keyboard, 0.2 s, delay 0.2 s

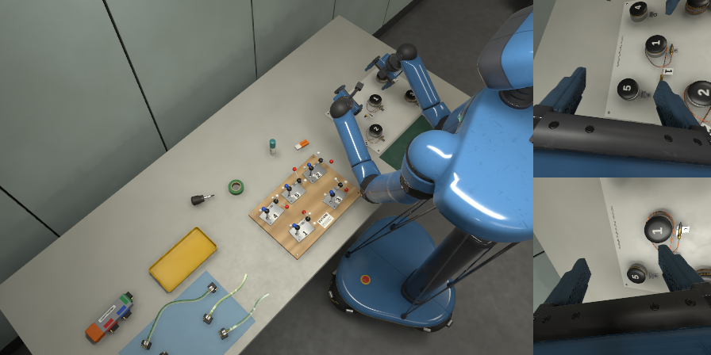R 420 1453 1256, -28 91 29, 66 40 -64, 94. L 301 1449 1148, 31 61 73, 66 41 -63, 94. Base. Camera 1608, -2 88 48, 100 3 0

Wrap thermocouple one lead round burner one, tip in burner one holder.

R> a2 r10 w8 i2 j2 L> a8 r10 w2 i2 j2
